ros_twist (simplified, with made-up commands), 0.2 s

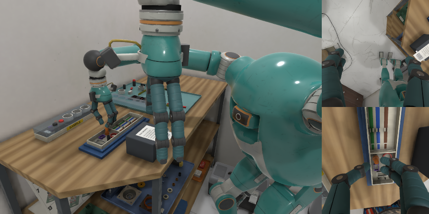R 632 -165 72, -6 5 -100, -75 65 8, 20, tips 0 -19 145, 12 18 147, -12 18 147. L 522 263 288, 0 0 -100, 0 -100 0, 126, tips 0 75 145, 12 -74 147, -12 -74 147. Base. Camera 593 555 462, -22 -88 -42, -97 23 3

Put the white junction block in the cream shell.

right_twist: {linear: {x: 0.001, y: -0.001, z: 0.034}, angular: {x: 0.00, y: 0.00, z: 0.00}}
right_gripper: {position: 0.020}
right_thumb: {thumb_x: 0.000, thumb_y: 0.000, thumb_z: 0.000}
right_index: {index_x: 0.000, index_y: 0.000, index_z: 0.000}
right_middle: {middle_x: 0.000, middle_y: 0.000, middle_z: 0.000}
left_twist: {linear: {x: 0.000, y: 0.000, z: 0.000}, angular: {x: 0.00, y: 0.00, z: 0.00}}
left_gripper: {position: 0.126}
left_thumb: {thumb_x: 0.000, thumb_y: 0.000, thumb_z: 0.000}
left_index: {index_x: 0.000, index_y: 0.000, index_z: 0.000}
left_middle: {middle_x: 0.000, middle_y: 0.000, middle_z: 0.000}
cmd_vel: {linear: {x: 0.000, y: 0.000}, angular: {z: 0.00}}
